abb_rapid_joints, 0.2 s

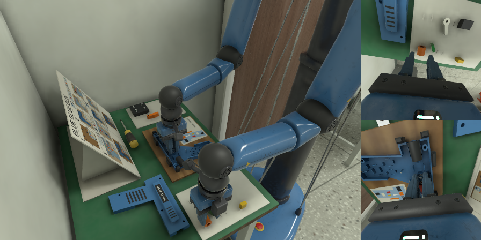R joints -25 12 80 0 -92 109, 470 -34 818, 0 0 -100, 99 11 0, 14. L joints 7 6 90 0 -97 89, 473 261 837, 0 0 -100, -99 -10 0, 34. Torso joints 752. Base. Camera 661 542 1432, -28 -73 -62, -93 37 -1
T_ROB_R: MoveAbsJ [-25.0,11.9,79.8,0.0,-91.7,108.9], vmax, fine, tool0;
T_ROB_R: g_MoveTo 13.9;
T_ROB_L: MoveAbsJ [6.7,6.3,90.4,0.1,-96.9,89.3], vmax, fine, tool0;
T_ROB_L: g_MoveTo 33.7;
Set_torso [751.9];
Set_base [0.0,0.0,0.0];

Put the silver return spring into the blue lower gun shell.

T_ROB_R: MoveAbsJ [-25.0,12.0,79.7,0.1,-91.6,108.9], vmax, fine, tool0;
T_ROB_R: g_MoveTo 23.9;
Set_base [-0.1,0.0,0.0];
